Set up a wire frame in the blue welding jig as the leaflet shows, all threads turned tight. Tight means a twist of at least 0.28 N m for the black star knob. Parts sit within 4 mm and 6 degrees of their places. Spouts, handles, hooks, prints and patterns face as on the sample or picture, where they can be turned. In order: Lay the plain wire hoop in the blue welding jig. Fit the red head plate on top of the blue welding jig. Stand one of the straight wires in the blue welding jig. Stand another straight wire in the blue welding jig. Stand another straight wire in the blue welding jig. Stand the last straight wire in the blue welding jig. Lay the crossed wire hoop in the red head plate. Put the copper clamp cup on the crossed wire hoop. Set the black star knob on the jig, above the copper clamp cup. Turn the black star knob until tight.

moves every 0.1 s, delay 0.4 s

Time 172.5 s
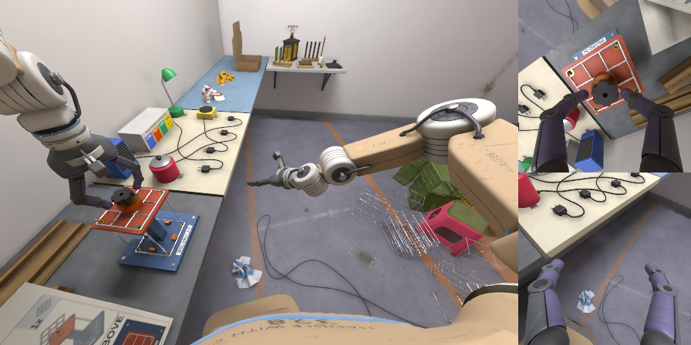C546 R510621360455561565582500557126t500428646i500571647e591545315 L425581309500600500451500413048t500532646i500468646e398499262

Lt500496500i500504500
L500499499501500500500t500501500i500504500
Lt500501500i500504501
L500499499500500500500i500504501
Li500501500
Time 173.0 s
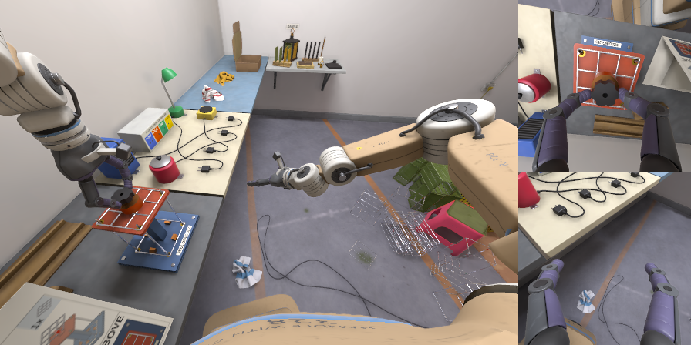C546 R510621360455561565582500557126t500428646i500571647e591545315 L424581309500600500505500400035t500526646i500474646e398498262

Lt500493498i500508497
Lt500484495i500520492
Lt500477492i500530486
L500499498i500530486
L500499497t500478492i500531486
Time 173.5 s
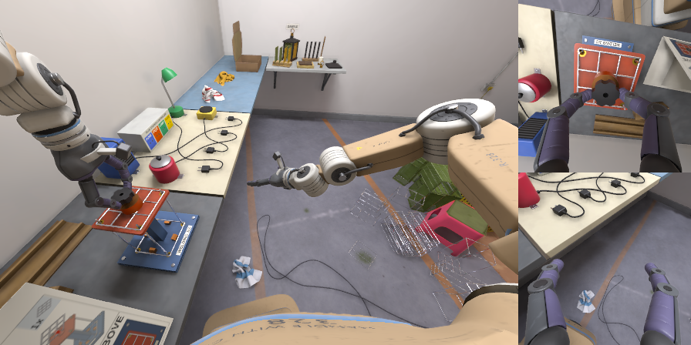C546 R510621360455561565582500557126t500428646i500571647e591545315 L424581309500600500505500400031t500526646i500478646e398498262

Lt500479492
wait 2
L500499498500507500500
L500499498500528500500
L500500498500547500500
L500500498500555500500
L500500498500558500500
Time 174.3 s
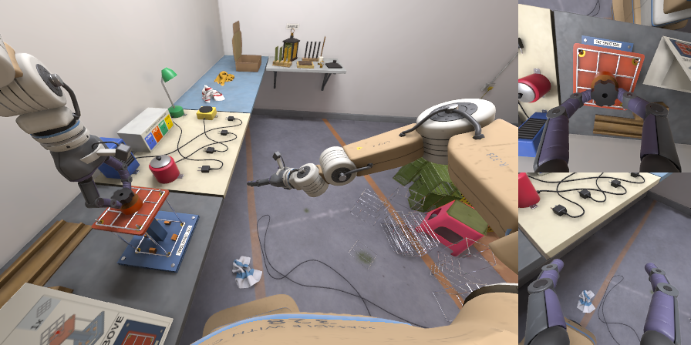C546 R510621360455561565582500557126t500428646i500571647e591545315 L424581309500600500505500400029t500524645i500478646e398498261

L499500498500558500500
L499500497500557500500
L499500497500558500500
L499500497500557500500
L499500497500557500500
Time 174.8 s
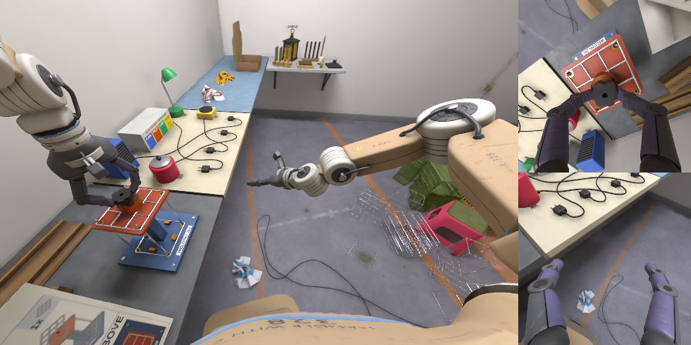C546 R510621360455561565582500557126t500428646i500571647e591545315 L424581309500600500433500425029t500523645i500478646e399496260

L499501497500558500500
L498501498500557501500
L498500498500558501500
L498501498500558500500
L498501498500556500500
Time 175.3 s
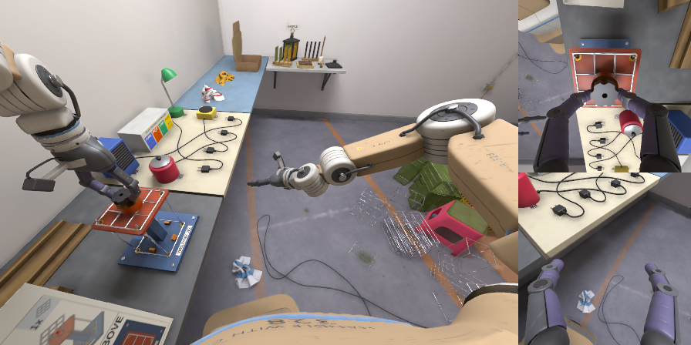C546 R510621360455561565582500557126t500428646i500571647e590545315 L425581309501600500404501529029t500523645i500478646e401493259

L497501498500556500500
L498501498500558500500
L498500499500557500500
L497500499500557500500
L498501499501557500500
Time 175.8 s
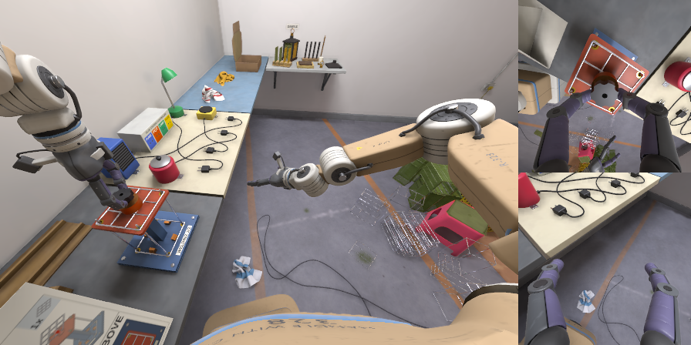C546 R510621360455561565582500557126t500428646i500571647e590545315 L425581309500600500467500594029t500523645i500478646e404491258

L498501499501556500500
L498500499500556500500
L498500499500556500500
L498500499500558500500
L499500499501558500500
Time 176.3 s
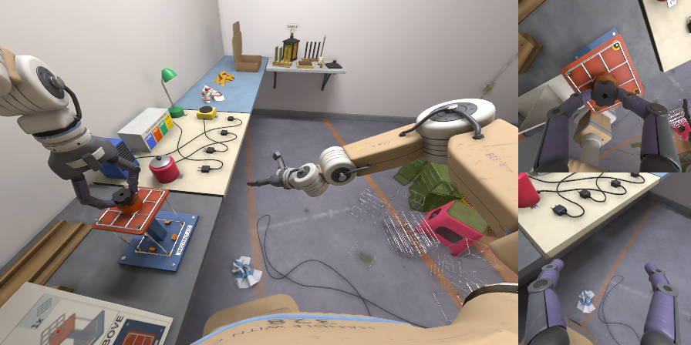C546 R510621361455561565582500557126t500428646i500571647e590545315 L424581309500600500565500576029t500523645i500478646e407488257

L499500499501557500500
L499500499500551500500
L499500499500530500500
hold
hold
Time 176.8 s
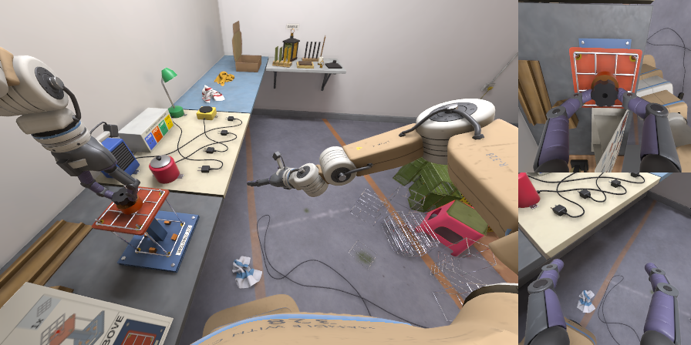C546 R510621360455561565582500557126t500428646i500571647e590545315 L424581308500600500596500473029t500523645i500478646e410486256

Lt500482493i500529487
Lt500492498i500514496
Lt500501500i500499500
L500500499t500502500i500497500
Lt500504500i500496500
Lt500507500i500492500
Lt500507500
Lt500504500
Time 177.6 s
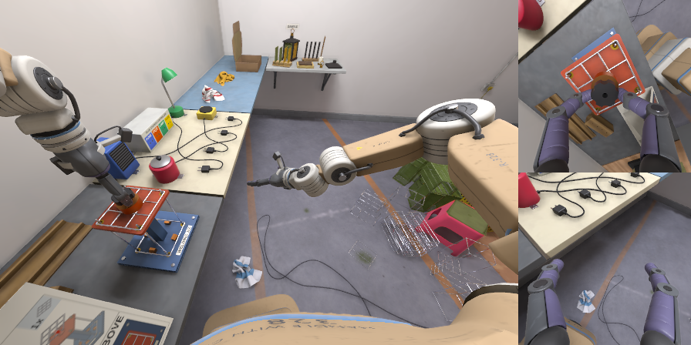C546 R510621360455561565582500557126t500428646i500571647e590545315 L424581309500600500580500439031t500525646i500477646e410486256

Li500498500
Le498505504
L499498500
L500498501500484500500e488512507
L500499500500463500500e478522512
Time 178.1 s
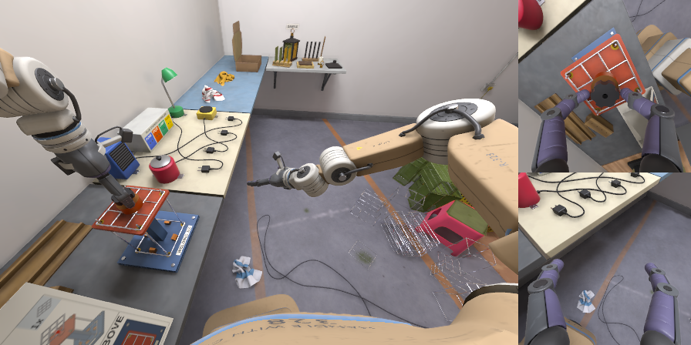C546 R510621360455561565582500557126t500428646i500571647e591545315 L424582309500600500580500440047t500532646i500469646e410486256

L500500498500449500500e474529515
L499499498500446500500e482524512
L500499498500445500500
L501499498500445501500
L501499499500444501500e501505505
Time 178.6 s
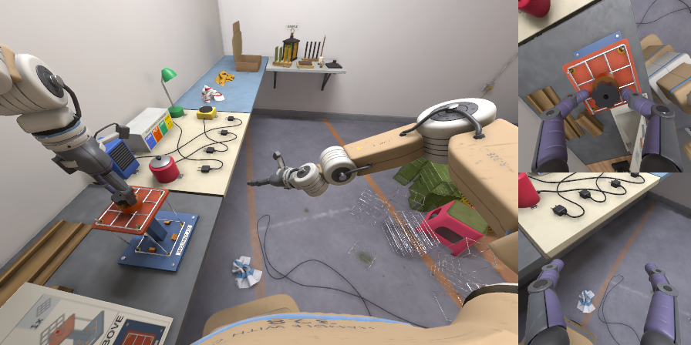C546 R510621360455561565582500557126t500428646i500571647e590545315 L424581309500600500592500462047t500532646i500469646e404491258

L501499499500446500500
L500498498500446500500e501502503
L500499498500445500500e502501502
L500499499500445500500
L501499499500444500500e503500502
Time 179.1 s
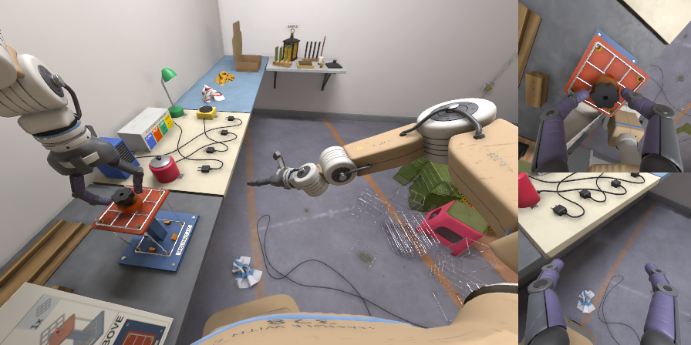C546 R510621360455561565582500557126t500428646i500571647e591545315 L424581309500600500576500565047t500532646i500469646e398499262

L500499499500444500500
L500499498500445500500e503499502
L500499498500445500500
L500498498500446500500e503499502
L500499499500444500500e503500502
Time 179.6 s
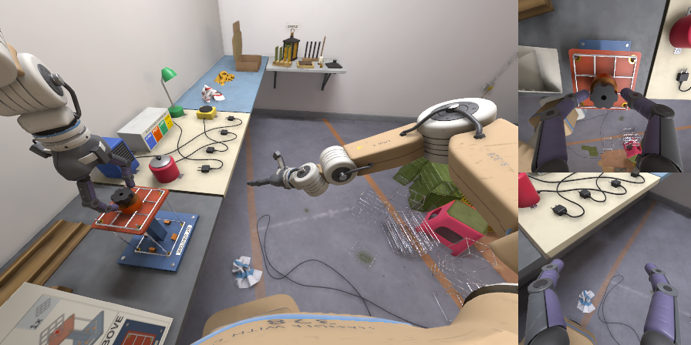C546 R510620360455561565582500557126t500428646i500571647e591545315 L424581309500600500496500600047t500532646i500469646e398499262

L500499499500445500500
L501499499500444500500e500504503
L500499498500446500500e503498501
L500499498500446500500
L500499498500445500500e502500501
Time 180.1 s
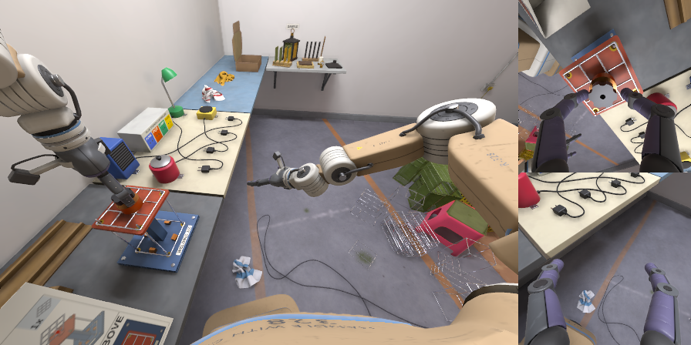C546 R510621360455561565582500557126t500428646i500571647e591545315 L424581309500600500414500550047t500532646i500469646e398498262

L500499499500445500500e503499501
L500498499500445500500t500498500i500502500
L500498499500446500500t500496500i500504500e501501502
L500499498500446500500
L500499498500460500500t500496500i500504500
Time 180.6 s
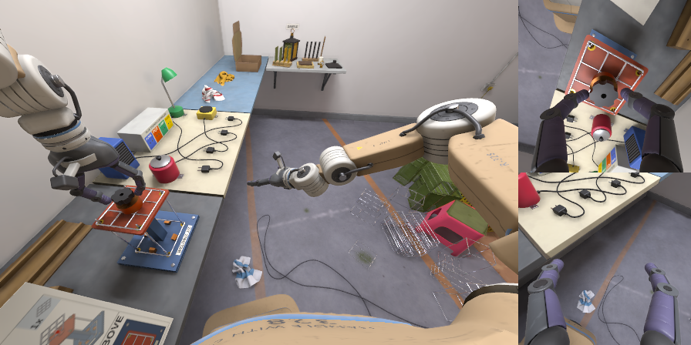C546 R510621360455561565582500557126t500428646i500571647e591545315 L424581309500600500411500454047t500532646i500469646e398499262

L500500498500483500500t500496500i500504500
Lt500496500i500504500
Lt500496500i500504500
Lt500501500i500504500
Li500501500
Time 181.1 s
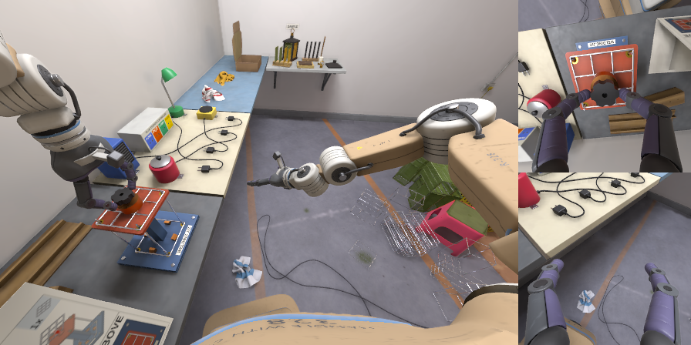C546 R510621360455561565582500557126t500428646i500571647e591545315 L424581309500600500486500401039t500528646i500473646e397500262

Lt500494499i500509498
Lt500485496i500520493
L500498499500516500500t500477492i500530487e505495500
L500498499500538500500i500530487
L500498499501551500500t500478491i500531486
L500498499500554500500
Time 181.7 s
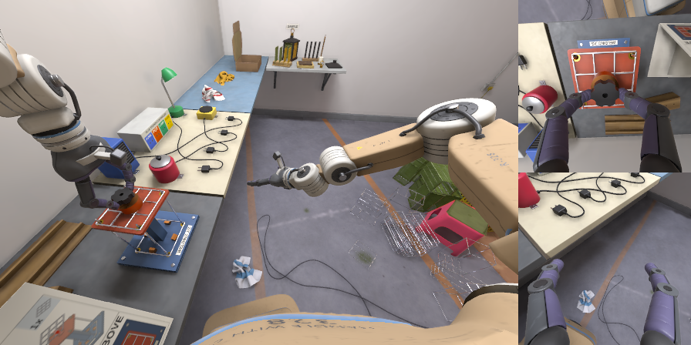C546 R510621360455561565582500557126t500428646i500571647e591545315 L424581309500600500486500401032t500525646i500477646e397500262

L500498498500555500500e508492498
L500498498500555500500t500479492
L500498498500555500500e503499501
L499498498500555500500
L499498498500555500500e501502502
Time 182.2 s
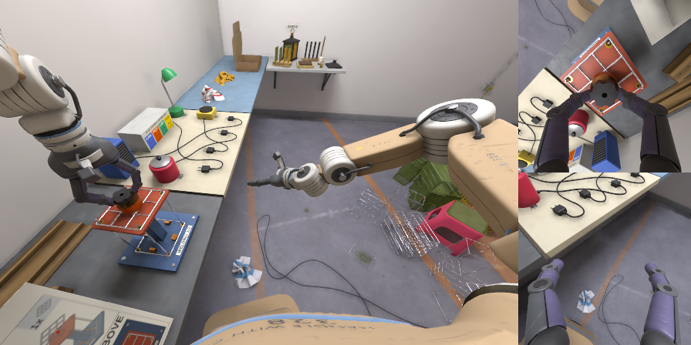C546 R510621360455561565582500557126t500428646i500571647e591545315 L424582309500600500422500437029t500523645i500478646e399497261

L499499498500555500500
L498499498500556500500e500502502
L498498498500556500500
L498499498500556500500e500502503
L498499498501554500500
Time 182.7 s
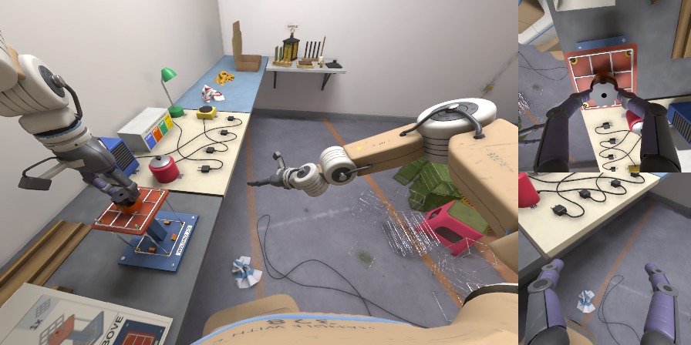C546 R510621360455561565582500557126t500428646i500571647e590545315 L425581309500600500405500532029t500523645i500477646e400495260

L497499498501556500500e501501502
L497498499500556501500
L497499499500556501500e501503503
L497499499501555500500
L496499500500555499500e500501501
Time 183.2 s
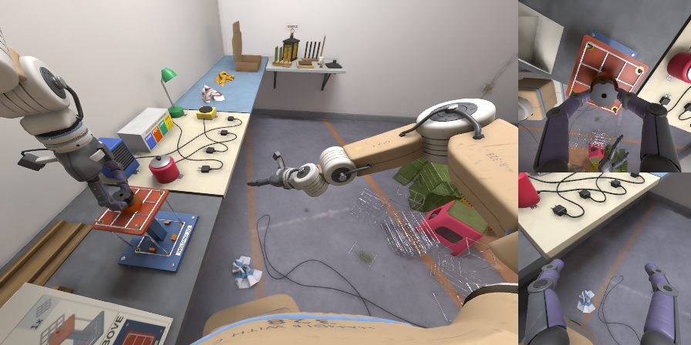C546 R510621360455561565582500557126t500428646i500571647e590545315 L425582309501600500477500597029t500523645i500477646e400496261

L497499500500555500500e501502502
L497499500501556500500
L497499501501555500500e500501501
L497499501501556500500
L498499501501556500500t500481493i500529488e499503503
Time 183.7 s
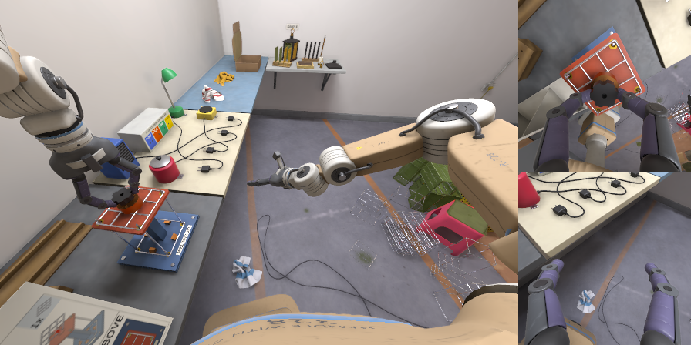C546 R509621361455561565582500557126t500428646i500571647e590545315 L425582309500600499577500564029t500523645i500477646e400496261

L498499501501556500500t500491497i500514496
L499499501500555500500t500500499i500499500
L500499501500538500500t500502500i500497500
L500498500500518500500t500503500i500494500
Lt500506500i500491500
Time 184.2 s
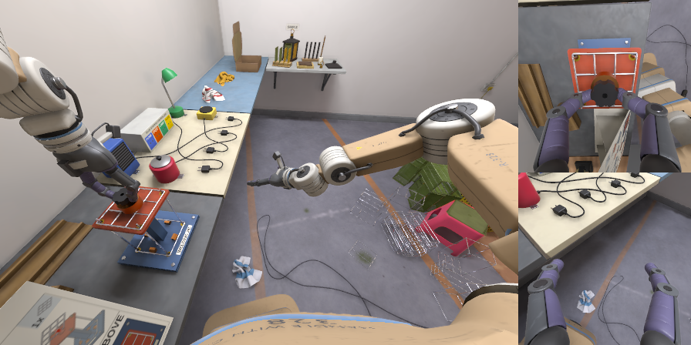C546 R510621361455561565582500557126t500428646i500571647e590545316 L424582309500600500597500478029t500524646i500478646e400496261

Lt500506500i500493500
hold
Lt500501500
L501499499
L501499499500499500500
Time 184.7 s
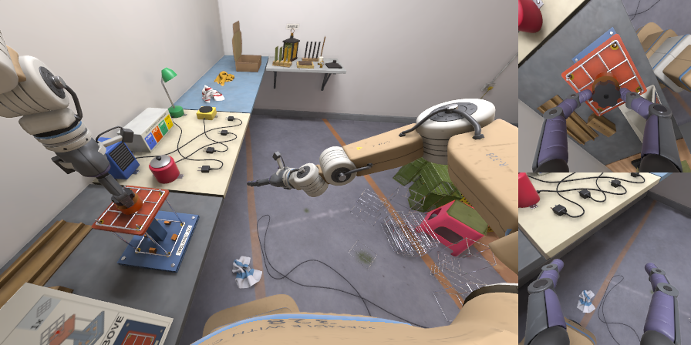C546 R510621360455561565582500557126t500428646i500571647e590545315 L424582309500600500578500437042t500530646i500471646e401494260

L500499499500483500500
L500499499501461500500
L500499499501448500500
L500499498500444500500
L500499498500444500500
L500499498500444500500
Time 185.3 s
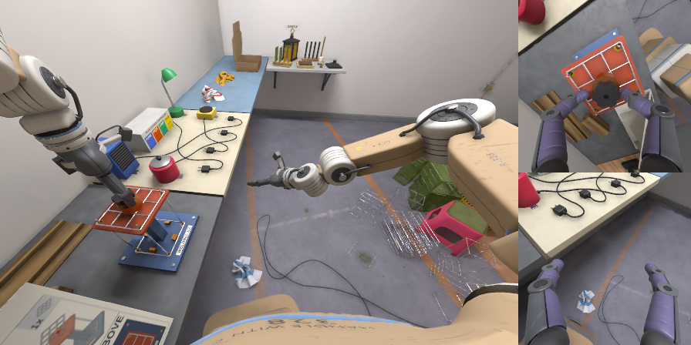C546 R510621360455561565582500557126t500428646i500571647e591545315 L424582309500600500591500459047t500532646i500469646e400495260

L500499499500443500500e501503503
L500499499500444500500
L501498498500444500500e503501502
L500499498500443500500e504499502
L500499499500443501500
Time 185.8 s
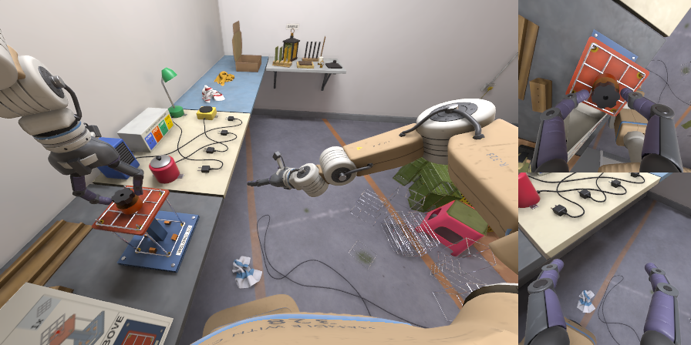C546 R510621360455561565582500557126t500428646i500571647e591545315 L424582309500600500587500549047t500532646i500469646e397499262

L501499499500443500500e503500502
L500499498500443500500
L500498498500443500500e502499501
L500498499500444500500
L500499499500445500500e502501503
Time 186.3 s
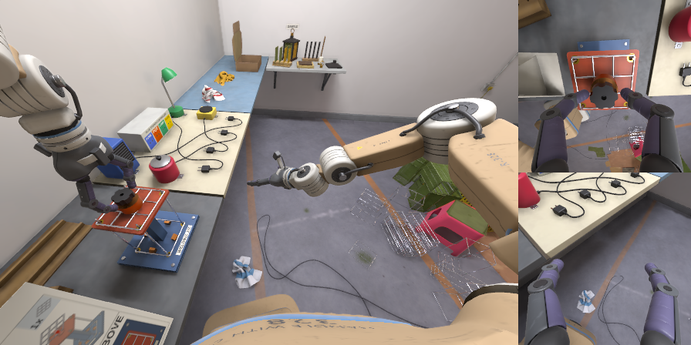C546 R510621360455561565582500557126t500428646i500571647e591545315 L424582309500600500503500600047t500532646i500469646e398499262

L500499498500444500500e503499501
L500498498500443500500
L501499498500444500500e502501502
L500499499500443500500
L500499499500443500500e502499501
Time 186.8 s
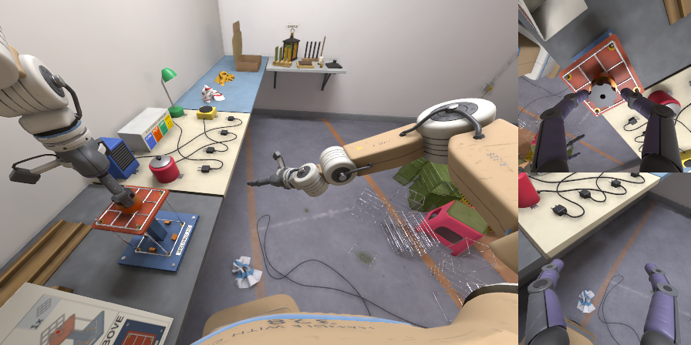C546 R510621360455561565582500557126t500428646i500571647e591545315 L424582309500600500416500554047t500532646i500469646e398499262

L500499499500443500500
L500498498500444500500e502501502
L500499498500444500500t500498500i500502500e502499501
L500499498500444500500t500495500i500504500
L501499499500443500500e502501502
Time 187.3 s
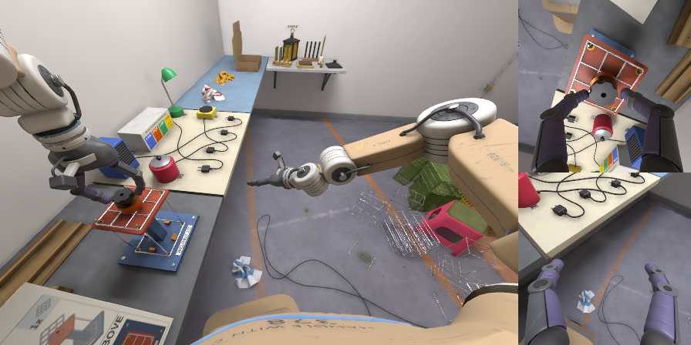C546 R510621360455561565582500557126t500428646i500571647e591545315 L424581309500600500411500455047t500532646i500469646e398499262

L500499499500459500500t500495500i500505500
L500498499500481500500t500495500i500504500
Li500504500
Lt500501500i500504500
Li500504500
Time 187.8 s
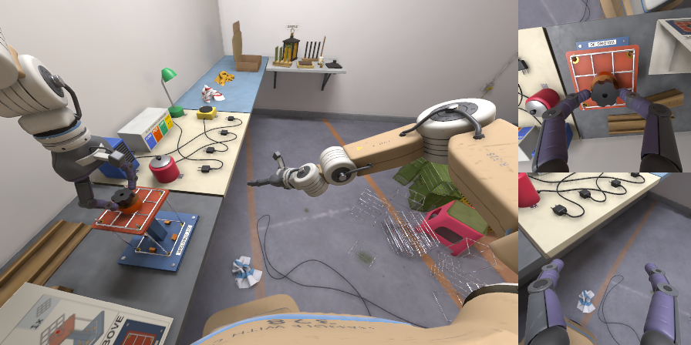C546 R510621360455561565582500557126t500428646i500571647e591545315 L424581309500600500494500400039t500528646i500472646e398499262

Li500504500
Lt500494498i500507498
Lt500485496i500518494
L500499498501516500500t500478492i500528487e504496500
L500499498501539500500t500478492i500530486
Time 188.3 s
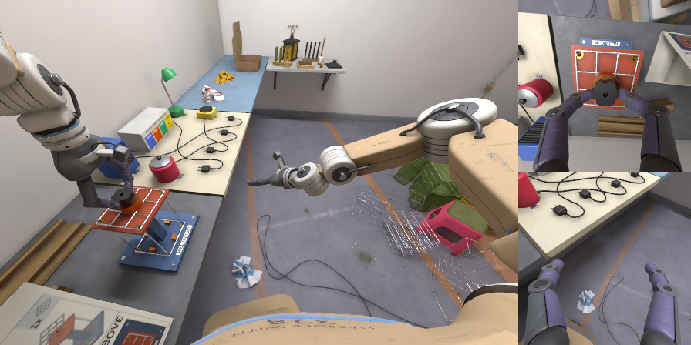C546 R510620360455561565582500557126t500428646i500571647e591545315 L424581309501600500497500400034t500528646i500477647e398499262

L500498498500553500500t500478492i500531486
L500498499500557500500
L500498498500557500500t500480493i500531487
L500498498500556500500i500531486
L500499498500557500500e503500503
L499499498500556500500
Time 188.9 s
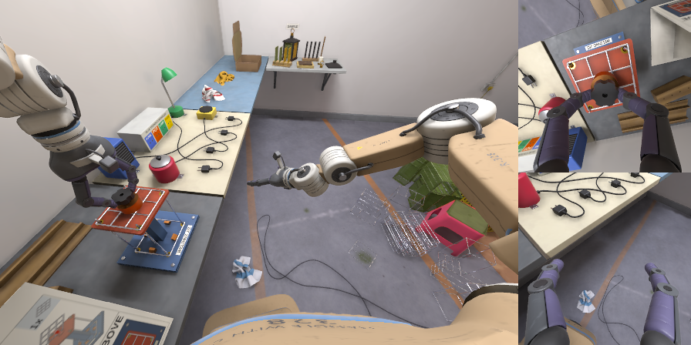C546 R510621360455561565582500557126t500428646i500571647e591545315 L424581309501600500453500412029t500524645i500478646e399497261

L499499498500556500500e500503503
L499499498500556500500
L498499498500556500500e502501502
L498499498501557500500e501502502
L498499498501557500500
